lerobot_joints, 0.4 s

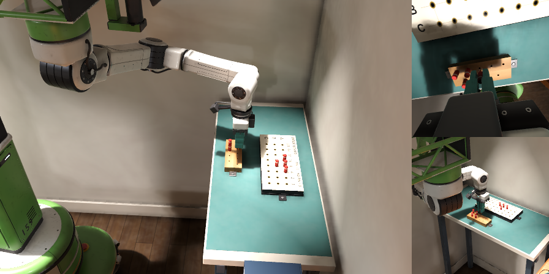R joints -80 71 95 89 -71 -85 -18, 742 251 894, 0 0 -100, 14 -99 0, 11. Torso joints 481. Base. Camera 861 -804 1778, -17 76 -63, 98 21 -1
{"j1.pos": -80.3, "j2.pos": 70.8, "j3.pos": 94.5, "j4.pos": 89.1, "j5.pos": -70.8, "j6.pos": -85.5, "j7.pos": -18.2, "grip.pos": 11, "t1.pos": 480.9, "forward.pos": 0.0, "left.pos": 0.0, "turn_left.pos": 0.0}

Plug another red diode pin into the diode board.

{"j1.pos": -68.2, "j2.pos": 73.0, "j3.pos": 91.0, "j4.pos": 79.5, "j5.pos": -73.5, "j6.pos": -86.1, "j7.pos": -19.9, "grip.pos": 0, "t1.pos": 481.1, "forward.pos": 0.0, "left.pos": 0.0, "turn_left.pos": 0.0}
